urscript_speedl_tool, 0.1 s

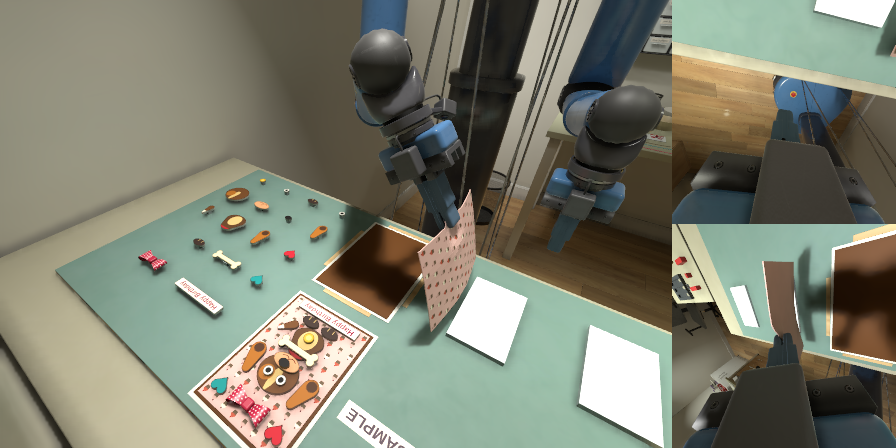R 159 268 384, 46 82 -34, -66 57 49, 1. L 391 368 453, 0 100 0, -81 0 59, 0. Base. Camera 423, 1 59 81, 100 -1 0

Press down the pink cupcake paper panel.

speedl(in_tool([-0.005, 0.184, -0.131, 0.00, 0.00, 0.00]), a=5) # right
rq_move(255) # right
speedl(in_tool([0.000, 0.000, 0.000, 0.00, 0.00, 0.00]), a=5) # left
rq_move(255) # left
set_base([0.000, 0.000, 0.00])
